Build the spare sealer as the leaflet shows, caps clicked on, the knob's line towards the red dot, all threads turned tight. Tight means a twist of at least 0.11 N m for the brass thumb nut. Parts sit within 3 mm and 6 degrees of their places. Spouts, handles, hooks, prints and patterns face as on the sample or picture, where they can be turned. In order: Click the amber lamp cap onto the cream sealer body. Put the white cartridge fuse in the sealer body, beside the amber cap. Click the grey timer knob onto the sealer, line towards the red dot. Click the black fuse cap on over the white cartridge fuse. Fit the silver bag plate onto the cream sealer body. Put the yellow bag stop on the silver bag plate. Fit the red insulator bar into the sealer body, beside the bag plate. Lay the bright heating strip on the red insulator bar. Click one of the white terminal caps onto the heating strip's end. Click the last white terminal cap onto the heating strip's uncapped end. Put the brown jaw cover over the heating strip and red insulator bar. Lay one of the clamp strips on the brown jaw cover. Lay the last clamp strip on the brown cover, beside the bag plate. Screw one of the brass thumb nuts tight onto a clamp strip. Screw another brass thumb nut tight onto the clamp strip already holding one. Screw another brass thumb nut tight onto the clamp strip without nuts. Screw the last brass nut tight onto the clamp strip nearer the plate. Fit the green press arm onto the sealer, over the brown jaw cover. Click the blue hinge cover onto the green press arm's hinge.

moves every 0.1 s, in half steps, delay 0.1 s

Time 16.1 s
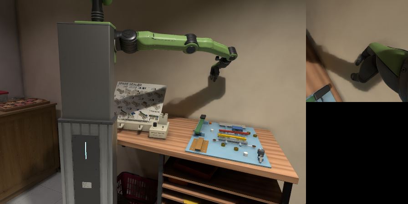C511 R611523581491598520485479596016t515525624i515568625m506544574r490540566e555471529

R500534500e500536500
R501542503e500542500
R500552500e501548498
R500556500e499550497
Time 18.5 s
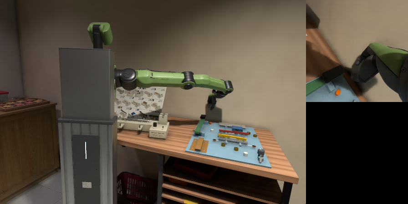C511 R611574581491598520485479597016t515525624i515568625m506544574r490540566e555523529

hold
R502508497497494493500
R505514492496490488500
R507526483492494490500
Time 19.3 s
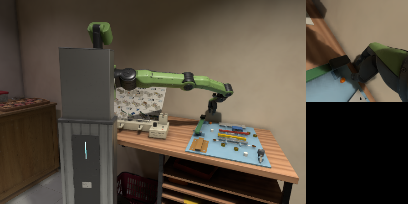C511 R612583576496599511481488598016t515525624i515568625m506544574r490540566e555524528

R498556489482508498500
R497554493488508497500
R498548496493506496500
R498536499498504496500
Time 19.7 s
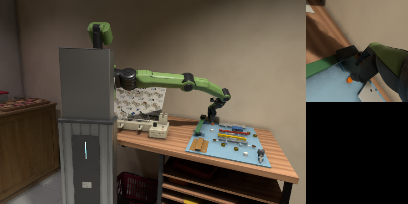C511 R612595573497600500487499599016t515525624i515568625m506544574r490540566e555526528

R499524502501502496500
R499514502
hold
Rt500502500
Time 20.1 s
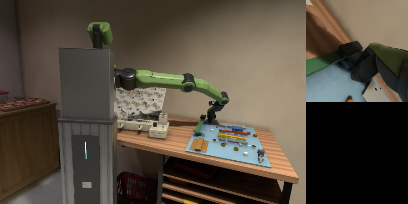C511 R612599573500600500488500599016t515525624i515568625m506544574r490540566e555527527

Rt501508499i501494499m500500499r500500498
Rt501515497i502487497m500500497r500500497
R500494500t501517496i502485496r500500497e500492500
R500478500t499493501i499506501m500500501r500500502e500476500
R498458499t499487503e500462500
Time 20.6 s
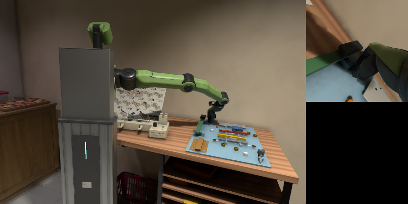C511 R612599573500600500488500599000t516538622i517557622m506544572r490540564e555526527

R498504499i498511503e501494496
Rt500496501m500500501e500524500
Rt500499500
hold
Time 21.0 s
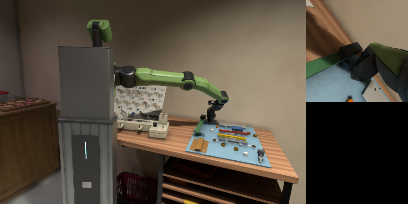C511 R611599573500600500488500599015t515525625i515568625m506544574r490540566e555525526

hold
hold
R500492500e500492500
R500480500e500478500
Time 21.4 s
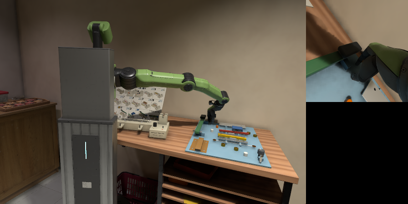C511 R612598573500600500488500599015t515525624i515568625m506544574r490540566e555525527

R499462502e500462500
R497448501e501454503
R498442499e501452503
R498444499e501452503
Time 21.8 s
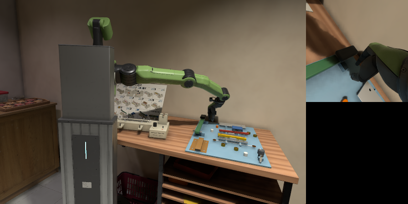C511 R612591573500600500488500599015t515525624i515568625m506544574r490540566e555519527

R498450499e499452502
R497452501e500454500
R497452501e500454500
R497456501e500454500
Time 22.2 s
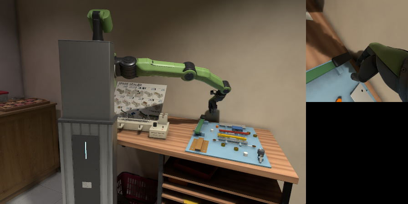C511 R612580573499600500488500599015t515525624i515568625m506544574r490540566e555509527

R498466499e499456497
R498480499e499472497
hold
hold
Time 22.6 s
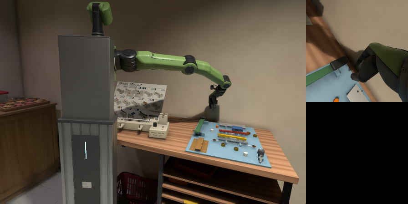C511 R612573573500600500488500599015t515525624i515568625m506544574r490540566e555500527

hold
hold
R499500497500502500500
R507508486500508500500
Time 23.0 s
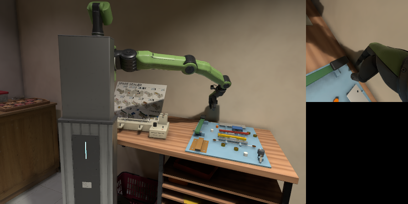C511 R612573573500600500488500599015t515525624i515568625m506544574r490540566e555500527

R515520469500516500500
R526532450499528502500
R532542437499536502500
R531544434500538500500
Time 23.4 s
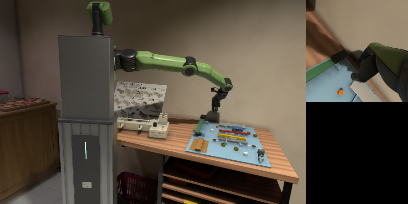C511 R615578566499600500503500600015t515525624i515568625m506544574r490540566e555503523

R528542439500536500500
R523534450498530499500
R518526462498522499500
R509512479499512497500
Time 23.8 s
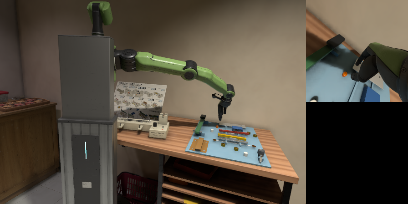C511 R621586554499600500526500597015t515525624i515568625m506544574r490540566e554508517

R503504492
R500500500500500500500
hold
hold
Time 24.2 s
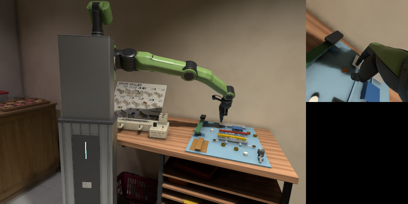C511 R621588552499600500529500596016t515525624i515568625m506544574r490540566e554509515

hold
hold
R489512505501502503500
R479528510498506506500
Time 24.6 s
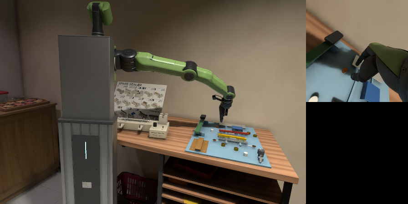C511 R622587552499600500529500596016t515525624i515568625m506544574r490540566e554509515

R475540510499506504500
R478542507500506500500
R486538503501504496500
R494528501500502493500
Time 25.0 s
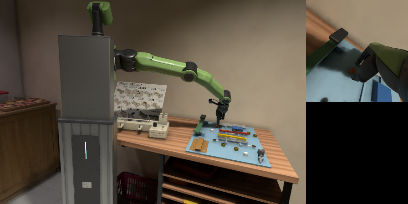C511 R617596554497600500533501594016t515525624i515568625m506544574r490540566e554510514

R497514501
R500504500
R500500500
hold
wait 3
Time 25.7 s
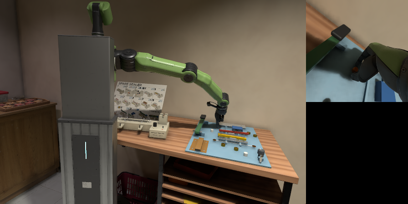C511 R617598554500600500534500594016t515525624i515568625m506544574r490540566e554511512

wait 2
Rt500506500i500495500
hold
Ri500495500
Rt500505500i501494500
Rt500504500i501495500
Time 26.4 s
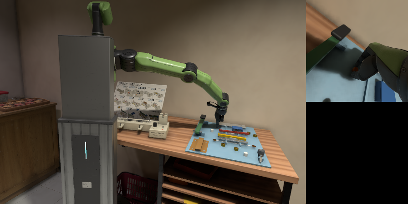C511 R617598554500600500534500594007t515531624i515563626m506544574r490540566e554511512

Rt500504500i501494500
R500496500t500503499i500496499r500500499
R500480500500498507500t500506498i500494498m500500497r500500497
R501458503500496512500
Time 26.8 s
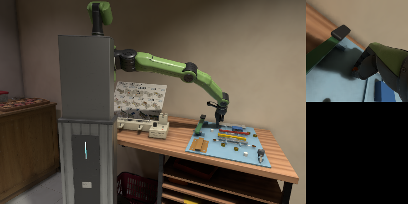C511 R617598554499600500534500594004t515532625i516560626m506544574r490540566e554511512

R500434507501486513500t500508498i501493498m500500497r500500497
R495416511504474512500t501508498m500500497r500500497
R490412512506466509500m500500497r500500497
R487418513508466505500
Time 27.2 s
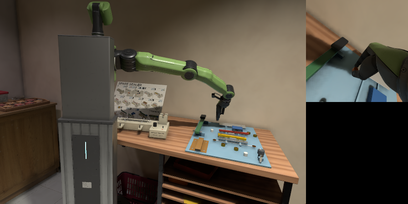C511 R616584556490600501521501598004t515533624i516560626m506544570r490540562e554508516

R486434510508470503500i501492498m500500497r500501498
R488450507506478502500
R492472504503488502500
R496490502502496501500
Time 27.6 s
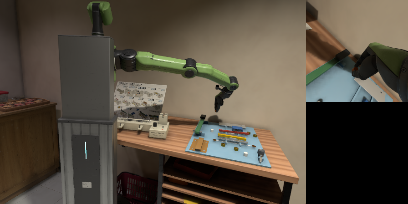C511 R614571558488599504502497600004t515533624i516560626m506544567r490541559e555505520

hold
hold
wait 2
B495500500
B485500500
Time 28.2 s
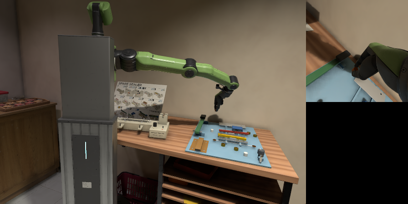C511 R614571558488599504501496600004t515533624i516560626m506544567r490541559e555505520

B473500500
B462500501
B453500501
B445500501
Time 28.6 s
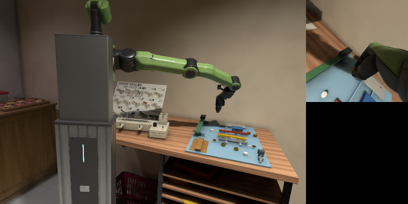C511 R613571548488599504502497600004t515533624i516560626m506544567r490541559e554505511

B439500501
B434500500
B430500500
B429500500
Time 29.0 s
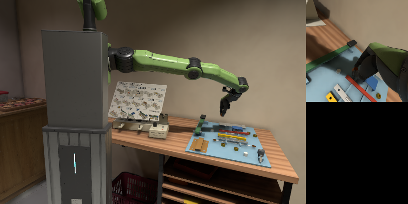C511 R612571524488599504501496600004t515533624i516560626m506544567r490541559e553505486

B430500500
B433500500
B437500500
B443500500
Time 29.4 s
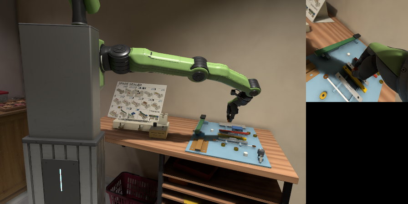C511 R611571494488599504502496600004t515533624i516560626m506544567r490541559e552505457

B451500500
B460500500
B470500500
B481500500
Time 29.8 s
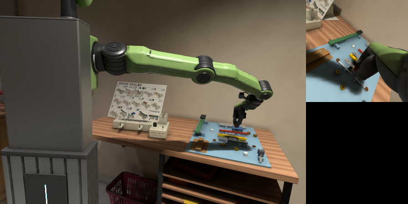C511 R610571473488599504502496600004t515533624i516560626m506544567r490541559e551505436

B492500500
hold
hold
hold
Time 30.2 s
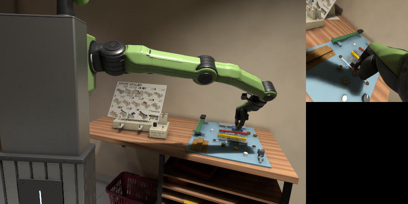C511 R610571468488599504501496600004t515533624i516560626m506544567r490541559e551505431

hold
hold
hold
hold
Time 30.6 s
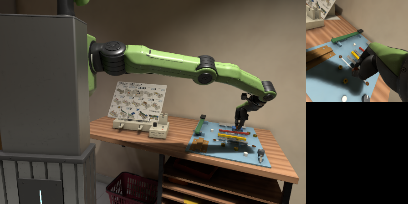C511 R610571469488599504501496600004t515533624i516560626m506544567r490541559e551505431

R497508522501502498500
R495518544504506498500
R489526572505508496500
R484530590506510494500
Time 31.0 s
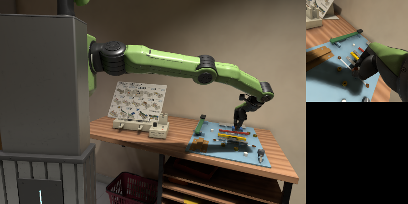C511 R610573473489599505503495600004t515533624i516560626m506544567r490541559e551505432

R477530600507512493500
R471528603509514494500
R466524602510516492500
R462520602512516489500
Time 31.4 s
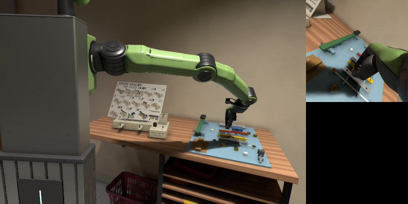C511 R606579493493599510511491599004t515533624i516560626m506544567r490541559e551502434

R455514602512516486500
R448510597513518484500
R441504590513520484500
R435498577514522483500
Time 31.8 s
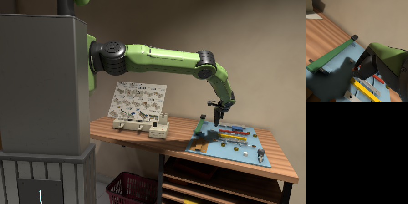C511 R597582514503598518522482596004t515533624i516560626m506544567r490541559e551500437

R432492563514522483500
R432490546514522483500
R428488529513524484500
R422488513510524485500
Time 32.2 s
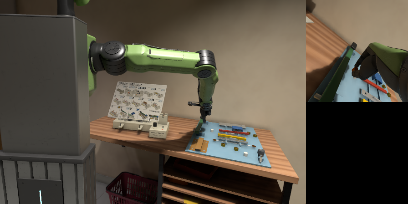C511 R584581528518595525533470589004t515533624i516560626m506544567r490541559e551500436

R415490494508526488500
R409494478505526492500
R404502468504524498500
R400508463501522503500
